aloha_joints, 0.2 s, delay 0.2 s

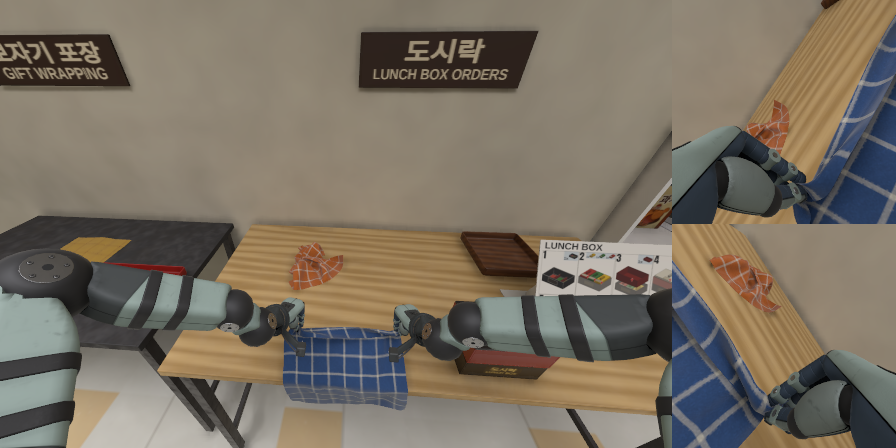R joints 116 35 45 118 33 35 -32, 522 -134 116, 15 3 -99, 97 21 15, 0, tips 10 34 104, 19 41 105, 3 42 106, -11 38 102. L joints 119 33 40 118 28 33 -33, 522 131 117, 14 -4 -99, -96 25 -15, 0, tips 11 -31 105, 19 -40 105, 3 -40 106, -11 -39 102. Torso joints 742. Base. Camera 144 6 695, 83 5 -56, 7 -100 0
[2.075, 0.572, 0.706, 2.064, 0.480, 0.578, -0.574, 0.00, 0.011, -0.031, 0.105, 0.019, -0.040, 0.105, 0.003, -0.040, 0.106, -0.011, -0.039, 0.102, 2.021, 0.609, 0.792, 2.064, 0.574, 0.614, -0.551, 0.00, 0.010, 0.034, 0.104, 0.019, 0.041, 0.105, 0.003, 0.042, 0.106, -0.011, 0.038, 0.102, 0.742, 0.000, 0.000, 0.000]

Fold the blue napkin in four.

[1.904, 0.519, 0.671, 1.754, 0.163, 0.580, -0.806, 0.00, 0.014, -0.049, 0.098, 0.017, -0.031, 0.101, 0.004, -0.034, 0.103, -0.011, -0.039, 0.102, 1.850, 0.556, 0.769, 1.748, 0.238, 0.617, -0.818, 0.00, 0.014, 0.050, 0.099, 0.016, 0.031, 0.100, 0.004, 0.037, 0.103, -0.011, 0.038, 0.102, 0.742, 0.000, 0.000, 0.000]
